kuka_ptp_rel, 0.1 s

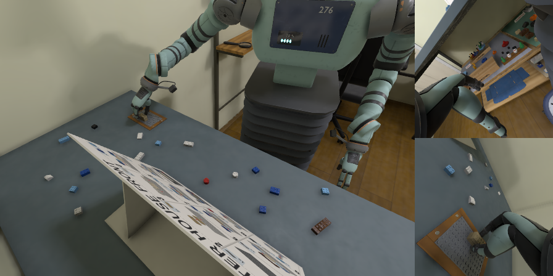R joints -25 48 18 127 46 -82 49, 302 -503 826, -8 -26 -96, 96 -29 0, 11, tips 12 22 105, 13 54 106, 6 37 53. L joints -41 19 -17 119 2 -37 31, 174 250 641, 0 0 -100, -100 0 0, 81, tips 13 10 103, 18 -89 104, 3 -90 105. Torso joints 243. Base. Camera 777 -2 1286, -66 -31 -68, -40 92 -4

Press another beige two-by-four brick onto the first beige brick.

R: GRIP(11.4)
R: SET_middle({middle_x 0.0, middle_y 0.0, middle_z 1.6})
